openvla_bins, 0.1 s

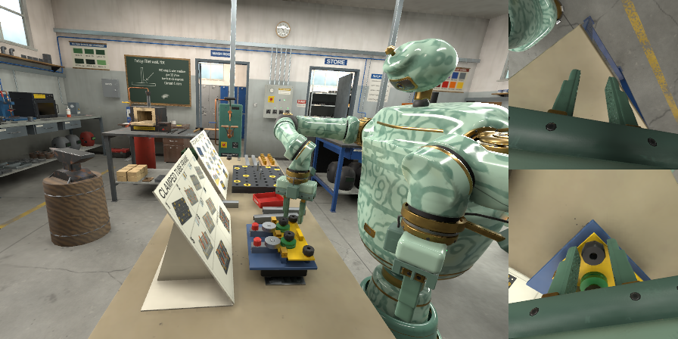R 119 147 714, -5 96 26, 89 16 -42, 35. L 233 202 352, -5 96 26, -68 16 -72, 33. Base. Camera 1264, 5 -96 -27

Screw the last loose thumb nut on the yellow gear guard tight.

128 128 128 131 83 115 81 128 128 128 128 128 128 76 128 128 128
